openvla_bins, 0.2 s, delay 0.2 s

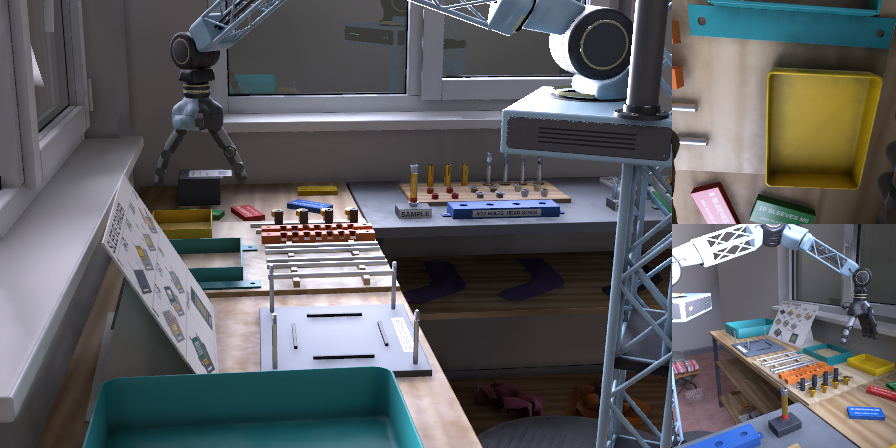R -308 -114 2062, 0 96 28, -99 3 -12, 152, tips 0 -92 176, 30 90 178, 0 90 178, -30 90 178. Base. Camera 627, 0 -96 -28

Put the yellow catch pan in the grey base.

128 141 132 128 128 128 255 128 128 128 128 128 128 128 128 128 128 128 128 128 128 128
